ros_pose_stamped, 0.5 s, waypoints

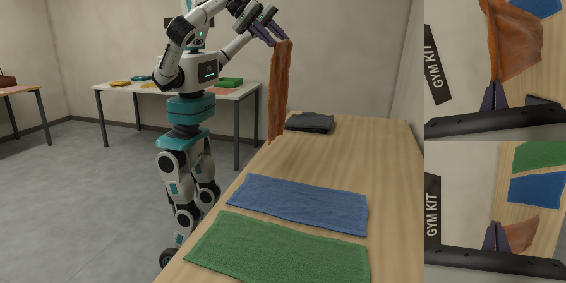R 492 -114 1368, 74 -1 -67, -67 0 -74, 5. L 492 114 1368, 75 0 -67, -67 0 -75, 4. Base. Camera 847 -1324 1436, -43 83 -36, 89 45 -3
right_pose: {position: {x: 0.4918, y: -0.1144, z: 1.3676}, orientation: {x: -0.646, y: 0.647, z: -0.290, w: 0.284}}
right_gripper: {position: 0.0047}
left_pose: {position: {x: 0.4922, y: 0.1142, z: 1.3681}, orientation: {x: -0.644, y: 0.647, z: -0.288, w: 0.290}}
left_gripper: {position: 0.0037}
base: {forward: 0.0000, left: 0.0000, turn_left: 0.000}

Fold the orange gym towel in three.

right_pose: {position: {x: 0.4917, y: -0.1145, z: 1.3678}, orientation: {x: -0.645, y: 0.648, z: -0.289, w: 0.284}}
right_gripper: {position: 0.0000}
left_pose: {position: {x: 0.4919, y: 0.1142, z: 1.3685}, orientation: {x: -0.643, y: 0.647, z: -0.288, w: 0.291}}
left_gripper: {position: 0.0000}
